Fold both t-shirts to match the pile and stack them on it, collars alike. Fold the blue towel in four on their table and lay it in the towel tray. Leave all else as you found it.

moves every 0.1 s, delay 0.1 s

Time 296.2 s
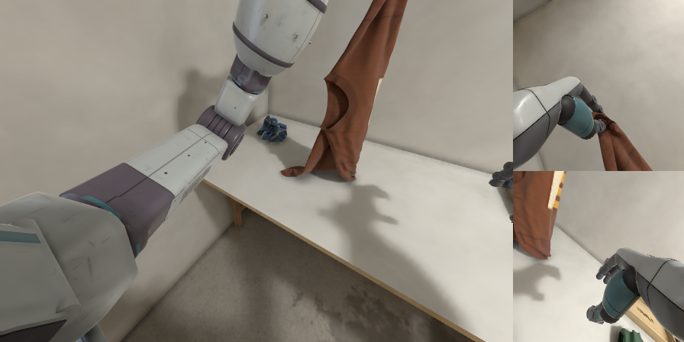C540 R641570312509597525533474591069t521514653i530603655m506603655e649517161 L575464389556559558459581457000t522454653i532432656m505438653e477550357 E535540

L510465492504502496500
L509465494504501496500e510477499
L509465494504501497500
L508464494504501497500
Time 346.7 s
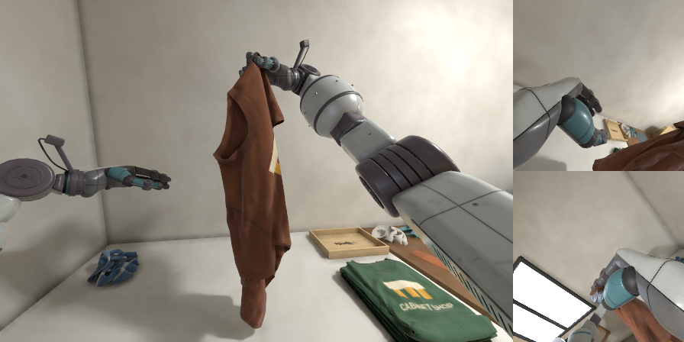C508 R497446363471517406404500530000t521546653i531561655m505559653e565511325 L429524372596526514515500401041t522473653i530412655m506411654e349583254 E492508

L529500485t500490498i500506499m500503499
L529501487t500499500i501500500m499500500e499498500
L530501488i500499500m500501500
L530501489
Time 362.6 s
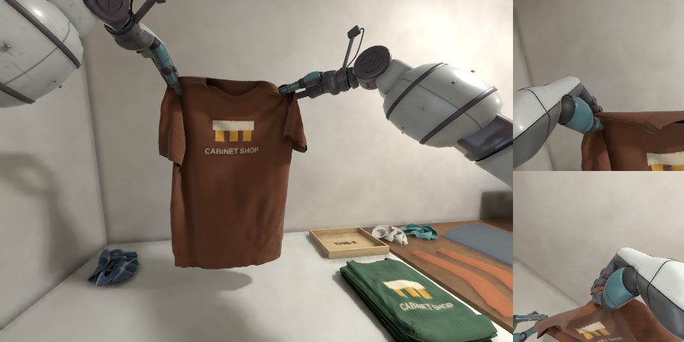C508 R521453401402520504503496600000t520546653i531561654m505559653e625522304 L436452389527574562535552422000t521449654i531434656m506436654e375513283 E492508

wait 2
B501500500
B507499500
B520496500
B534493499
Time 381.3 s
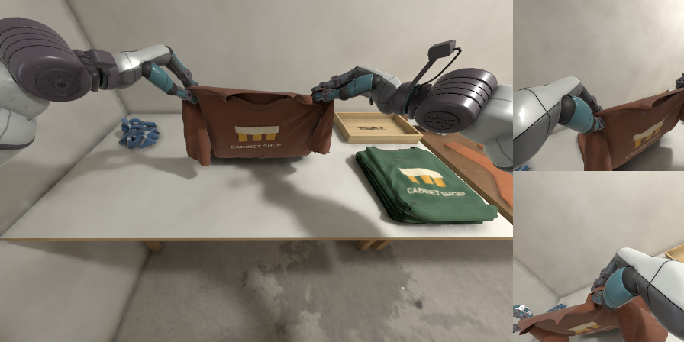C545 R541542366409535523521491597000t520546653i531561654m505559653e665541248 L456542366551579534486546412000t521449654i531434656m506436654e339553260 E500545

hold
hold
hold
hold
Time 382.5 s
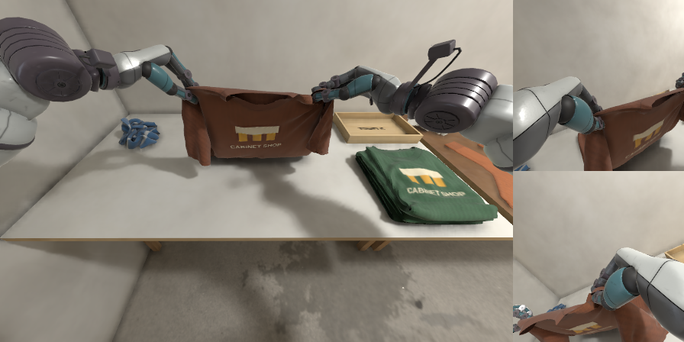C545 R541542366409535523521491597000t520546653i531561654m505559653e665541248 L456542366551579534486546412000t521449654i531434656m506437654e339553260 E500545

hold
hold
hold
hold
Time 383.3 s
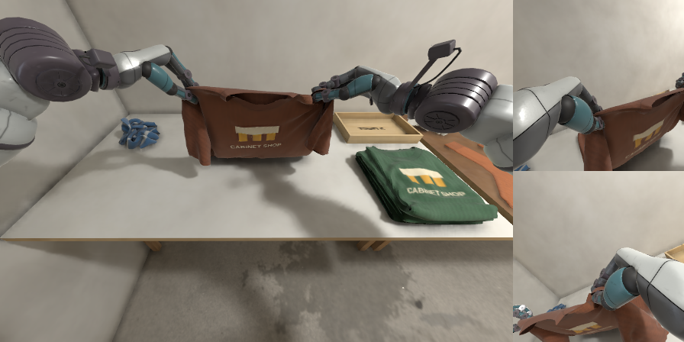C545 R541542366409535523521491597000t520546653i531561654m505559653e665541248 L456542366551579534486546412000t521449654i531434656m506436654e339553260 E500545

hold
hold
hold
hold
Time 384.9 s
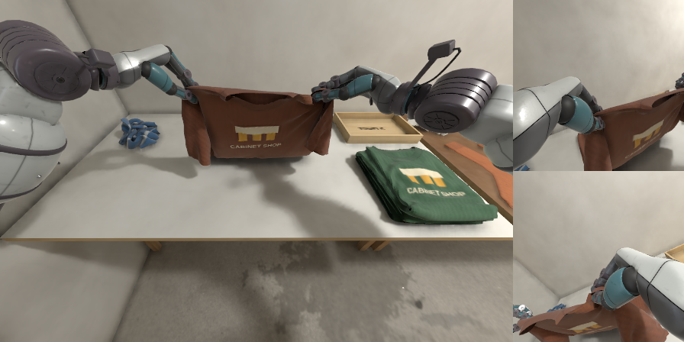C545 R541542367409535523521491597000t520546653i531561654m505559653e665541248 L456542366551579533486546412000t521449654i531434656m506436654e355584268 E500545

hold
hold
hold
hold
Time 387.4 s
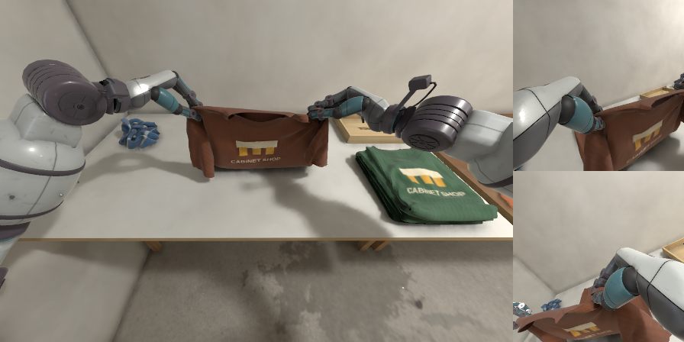C545 R541558366410538522520491598000t520546653i531561654m505559653e665546247 L456557365553580529485543411000t521449654i531434656m506436654e357595261 E500545

R500527494500499497500 L499526495497501498500
R500524490500499496500 L499524490496502498500
R500522486499499496500 L499523486496502498500
R501519483499499497500 L499521483496502498500
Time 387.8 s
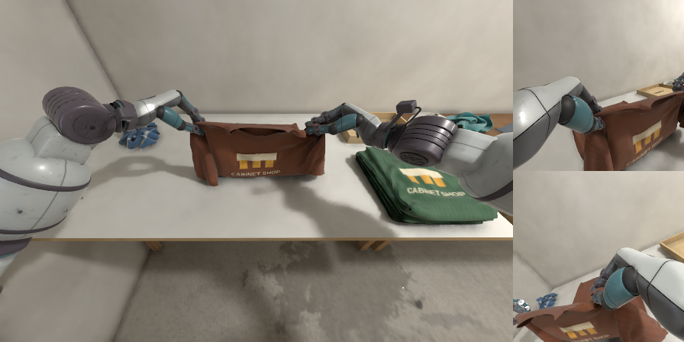C545 R541568363411542520518491598000t520546653i531561654m505559653e666549244 L456568362555580524484538409000t521449654i532434656m506436654e356598253 E500545

R500519481499499497500e504496489 L500520482496502498500
R500519481500499497500 L500519482496502498500
R500520481500499497500 L499520482496501498500
R500520481499499497500 L499520482496501498500
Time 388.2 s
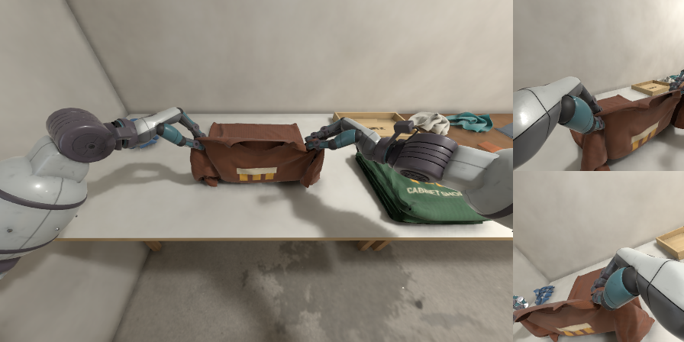C545 R541576355413546519517491598000t520546653i531561654m505559653e667548239 L456576355558579519483534408000t521449654i532434656m506436654e353600244 E500545

R500519481499498497500 L500519481496502499500
R500519481499498497500 L500519481496502499500
R501519481499499497500 L499519481497501498500
R500519481499499497500 L499519481497501498500e497504476
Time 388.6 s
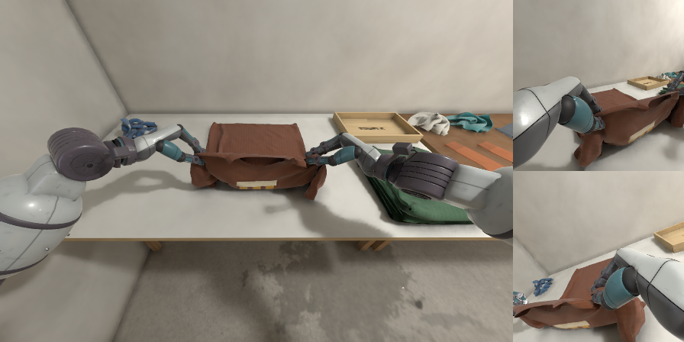C545 R541585347415549517515492599000t520546653i531561654m505559653e668548235 L456584346560579514482530406000t521449654i532434656m506436654e351600235 E500545

R500519480500499497500 L499519481497502498500
R501519480500499497500 L499519481496502499500
R501519480 L499519482496501499500
R500519481499499498500 L500520481497501499500
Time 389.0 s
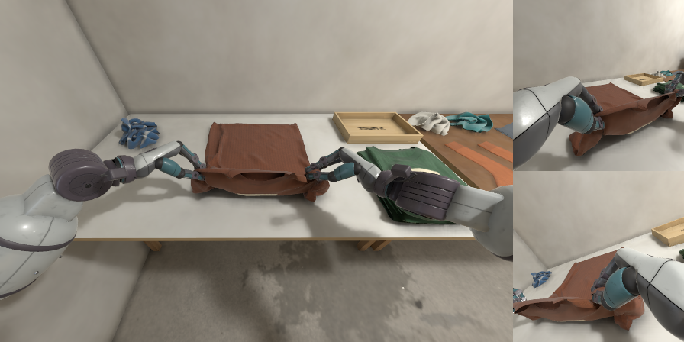C545 R541592340416552516514491599000t520546653i531561654m505559653e669548231 L456591339562578510481527406000t521449654i532434656m506436654e350601228 E500545

R500520481499499498500 L500520482497501498500
R500519482499499498500 L499519482
R501519483500499498500 L499519483498501499500
R501517484500499498500 L500517484498502499500
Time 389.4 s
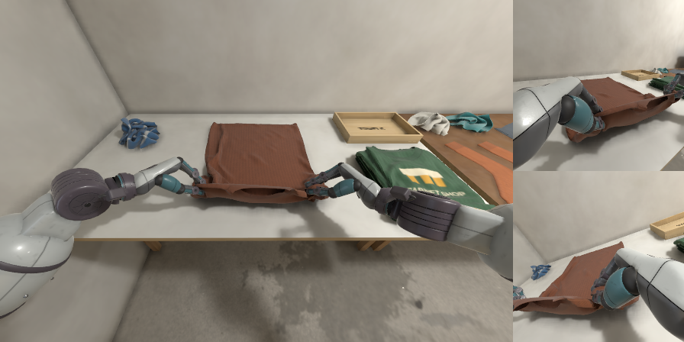C545 R541600331417554515512492599000t520546653i531561654m505559653e670549227 L456600331564577506481524405000t521449654i532434656m506436654e348601216 E500545

R501515486499499498500 L500515487497501499500
R500512489 L499512489
R500509492500499499500 L499509492499501500500
R501506494 L500506495499501500500
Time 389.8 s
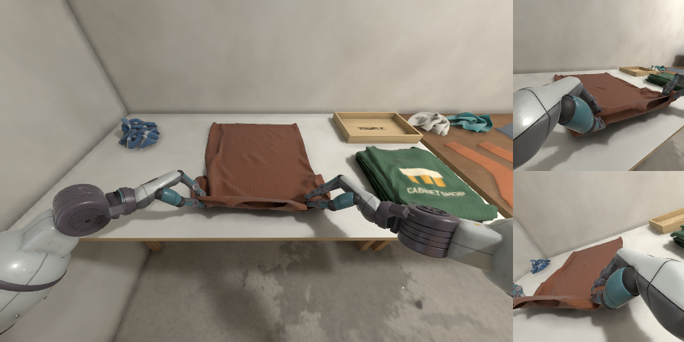C545 R541606326418556514511492599000t520546653i531561655m505559653e670549225 L456606325564576503480521404000t521449654i532434656m506436654e347600210 E500545

R501504496 L500504497
hold
hold
hold
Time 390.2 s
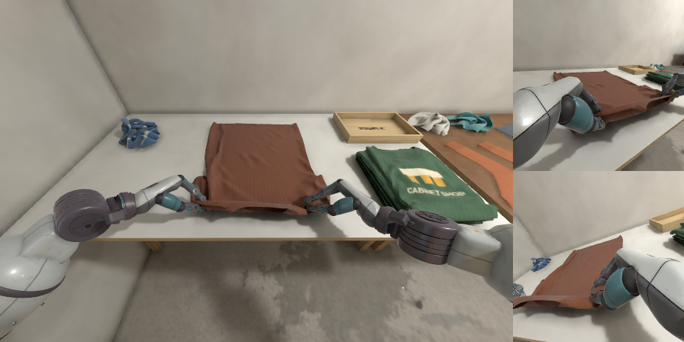C545 R541608325418556514511492599000t520546653i531561655m505559653e670549224 L456608324564576502479520404000t521449654i532434656m506436654e347600210 E500545

hold
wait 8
R501501498502500499500 L499501498502500499500
R501503496504500499500 L499503495505500499500
R501504493507500500500 L499505492507500500500
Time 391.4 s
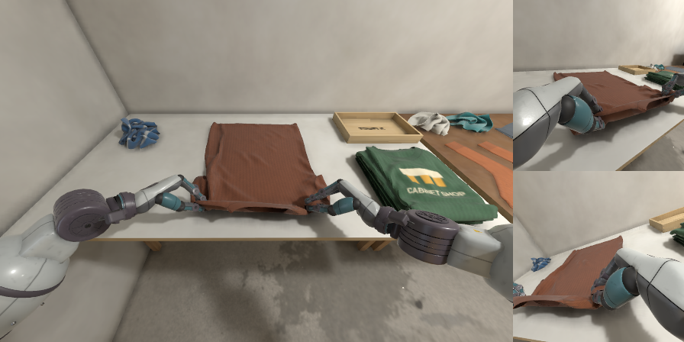C545 R541608324419556514511491599000t520546653i531561655m505559653e670549224 L456608324565576503479521404000t521449654i532434656m506436654e347600209 E500545

R501504491508500500500 L500506491508500500500
R501505491509500500500 L500507490509500500500
R500504492509500500500 L500507491509500500500
R500504493508500500500 L500506492507500500500
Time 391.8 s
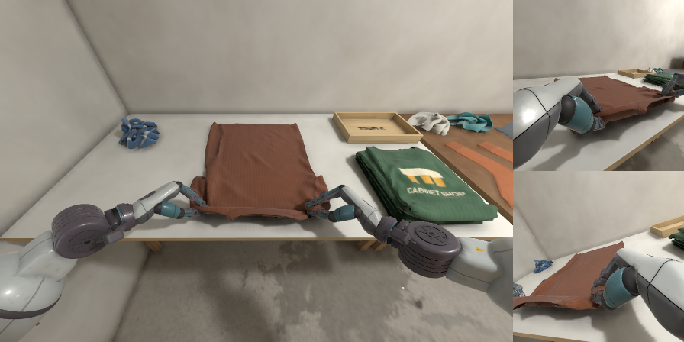C545 R542610321419555521511479597000t520547653i531561654m505559653e670551220 L456610320565575513479533408000t521449654i532434656m506436654e349602198 E500545

R500503494506500500500 L499504494506500500500
R500502496
hold
L500500500
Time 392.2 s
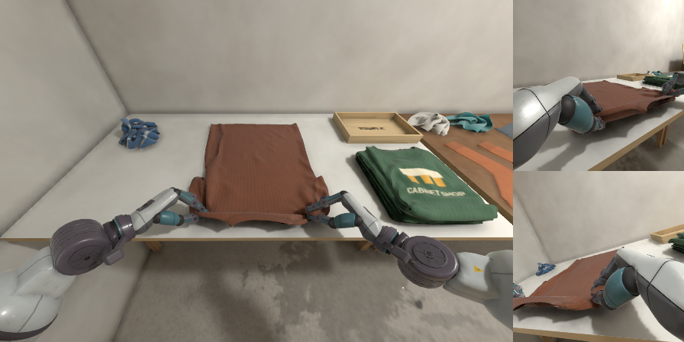C545 R542611319419553525511472595000t520547653i531561654m505559653e670552219 L456612319564574518479540411000t521449654i532434656m506436654e350603194 E500545

hold
hold
R501500500501500500500
hold
R500500500
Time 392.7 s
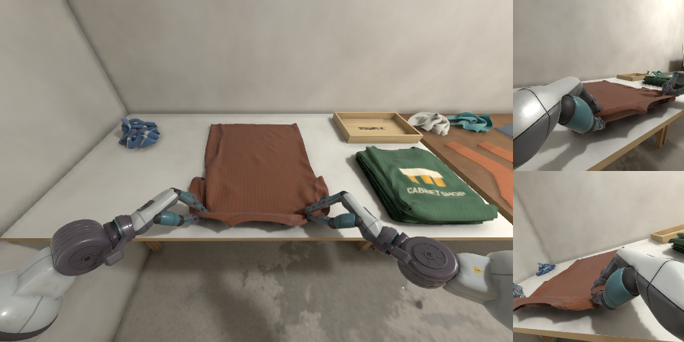C545 R542611319419553525511471595000t520547653i531561654m505559653e670552219 L456612319564574518479540411000t521449654i532434656m506436654e350603194 E500545

hold
hold
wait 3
Rt505531487i497481491m502494496 Lt504467485i497522490m500507496
R501499500t503510495i498503500m501510500 Lt502491494i498503496m500492499
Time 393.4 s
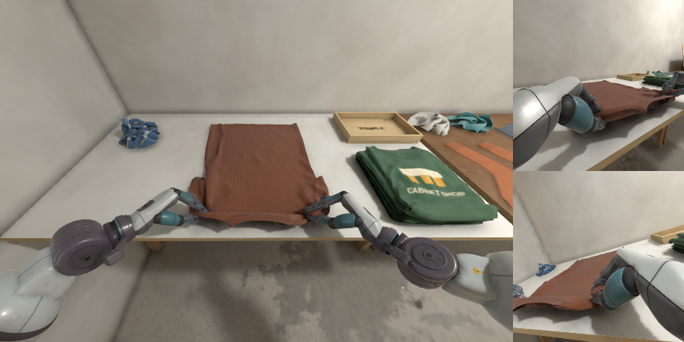C545 R541611319419553525511471595000t520547653i531561655m505559653e670553219 L456612319564574518479540411000t521449654i532434656m506436654e350603194 E500545

Rt501485500i499522501m500525502 L500499500t500518499i498483500m500482500
R501498500t501476500i499527500m500529501 L500498500t500528500i498475499m500476501
Rt501472501i499525499m500523500 Lt501533501i498474499m500481501
Rt500485501i500516499m500513500 L500499500t500517500i499486499m500486500
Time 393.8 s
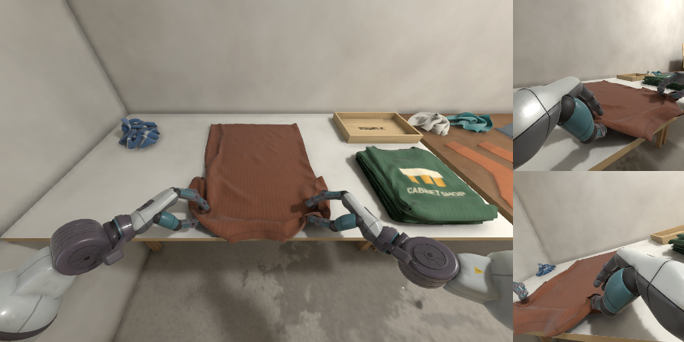C545 R542610319419553525511471595040t521527653i530587655m506588654e670552219 L456611319564574518479540411040t522473654i530411655m506413654e350602194 E500545

R499499500t500496500i500507500m500505500 L500499500t500505500i500496500m500493500
R499498500i500502500 L500498500
Rt500501500
R500499500 L500499500t500499500
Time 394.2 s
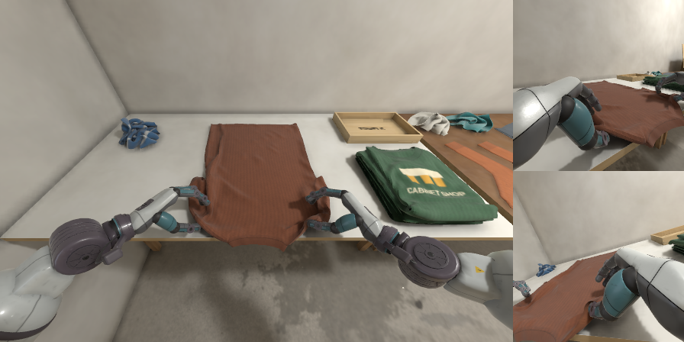C545 R542610319419553525511471595050t521523653i530593655m506593655e670552219 L456611319565574518479540411051t522478653i530407655m506407654e350602194 E500545

R500499500 L500499500
R501498500
R502498500499500500500 L499498500
R504498499498500500500 L497497499499500500500
R507496499497500500500 L494495499497500500500
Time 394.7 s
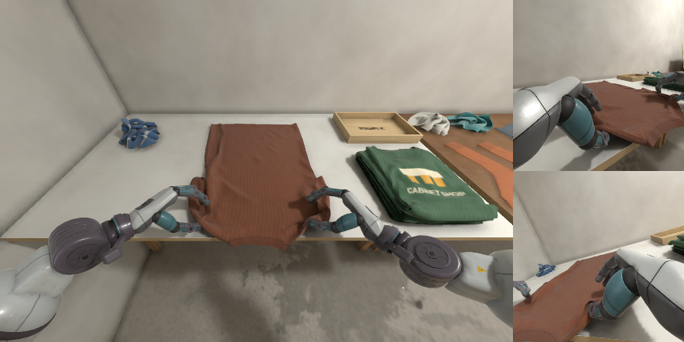C545 R542609319419553525511472595050t521523653i530593655m506593655e670550219 L456610319565574518479540411050t522477653i530407655m506407654e349601194 E500545

R511494499496500500500 L491493499495500500500
R515491499494500500500 L488490499493500500500e488483505
R519490499492500500500 L486488499492500500500e486479506
R520489500490500500500 L484486500491500500500e484476508
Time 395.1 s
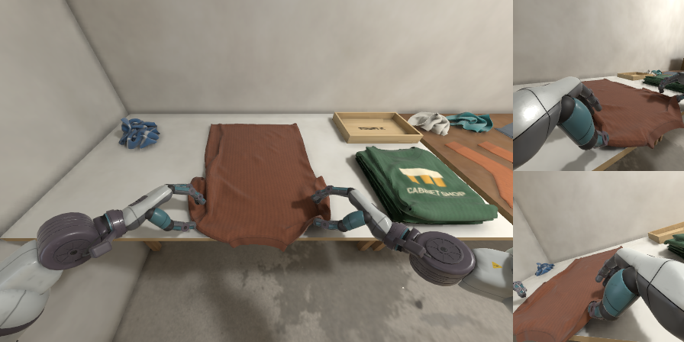C545 R547606318419554521511479597050t521523653i530593655m506593655e672539217 L452607318565575512479532408050t522477653i530407655m506407654e344595196 E500545

R520489501490499499500 L484485501490500500500
R517487502493498497500 L488486501492501502500
R513487502496496495500 L491487502495501503500
R510487502499495493500 L493487503498502505500
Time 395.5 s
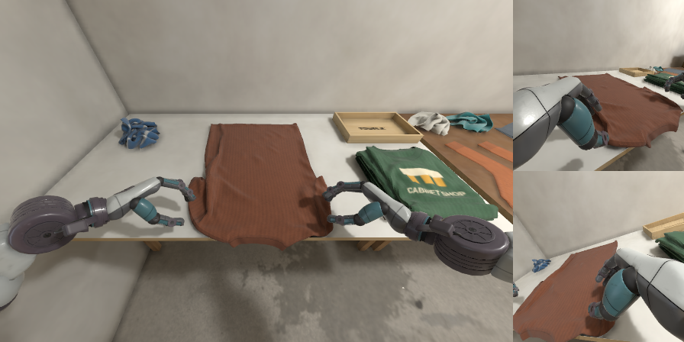C545 R555601319420558513509490599050t521523653i530593655m506593655e672526214 L446601318564577503478521405050t522477653i530407655m506407654e339585201 E500545

R509487504501494492500 L493487504500502506500
R509487506501493492500 L494487505501502506500
R508488507501493492500 L494487506500502506500
R507488509502493491500 L495487508500502506500
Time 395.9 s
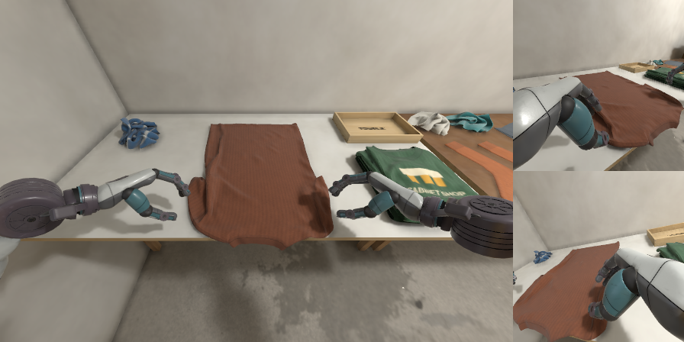C545 R559596320426567506499489599050t521523653i530593655m506593655e670512218 L443596319557582501475519405050t522477653i530407655m506407654e335576206 E500545

R507488510502494491500 L495488510500502506500
R506488511501494492500 L496488511500502506500
R506488513501493492500 L496488512501503506500
R506488515502493492500 L496488514501503505500
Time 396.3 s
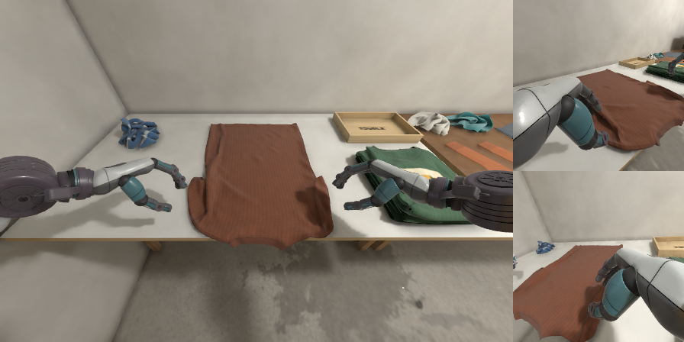C545 R562592324434575501488488599050t521523653i530593655m506593655e665496225 L441591323550587499470516406050t522477653i530407655m506407654e331566215 E500545

R505489516502494492500 L496489515500502505500
R504489517502494492500 L497489516500501506500e503504523
R503489517502493492500 L498490517501502506500e507516524
R503489519502493491500 L499491520501502506500
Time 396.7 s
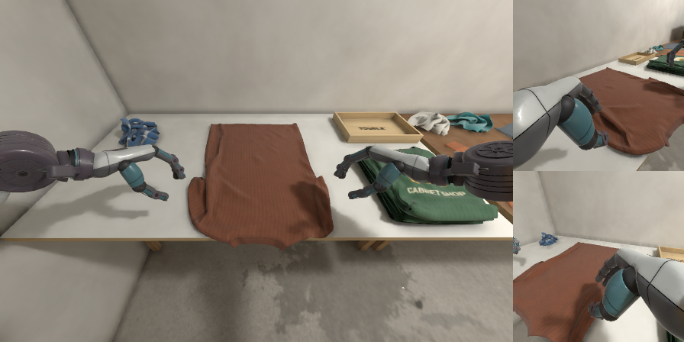C545 R564588331444583497477487597050t521523653i530593655m506593655e659484233 L439587329542591498466514407050t522477653i530407655m506407654e332566224 E500545

R503490521501494491500 L499491521500502506500
R502490522501494492500 L499491522500502506500
R501490523502494492500 L499491522501502505500
R500491521502494493500 L500492521501502505500
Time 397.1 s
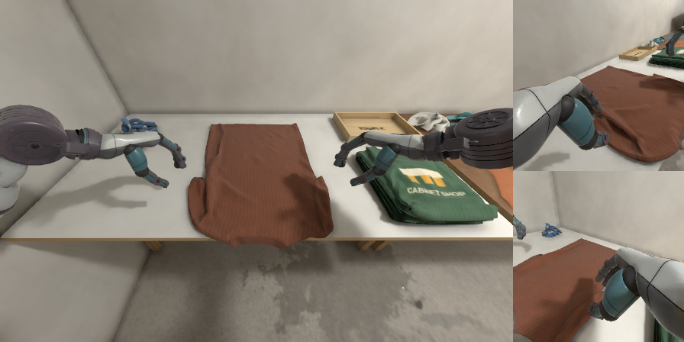C545 R566584339455589494467489594050t521523653i530593655m506593655e650472242 L438583338535594497462511408050t522477653i530407655m506407654e336572237 E500545

R500492519502495494500 L501493519501502505500
R500494516501496495500 L501495516501502504500
R500495514501497495500 L501496513500501503500
R499497509501498497500 L500498509500500502500
